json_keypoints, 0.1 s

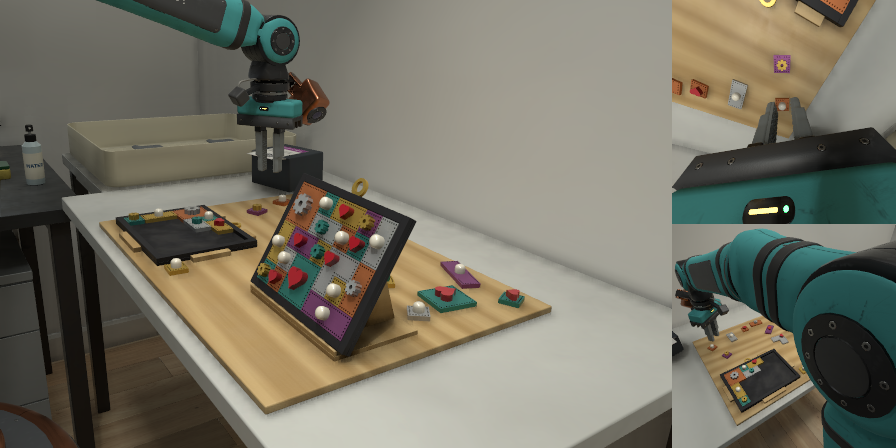R 679 -98 94, 0 0 -100, -42 91 0, 20. Camera -31 -959 354, 68 66 -32, 70 -71 3
{"arm": {"points": [679.1, -97.4, 213.9, 687.2, -115.6, 94.0, 670.5, -79.8, 93.9]}}

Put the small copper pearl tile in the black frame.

{"arm": {"points": [708.8, -94.5, 192.3, 714.2, -113.5, 72.3, 704.3, -75.1, 72.3]}}
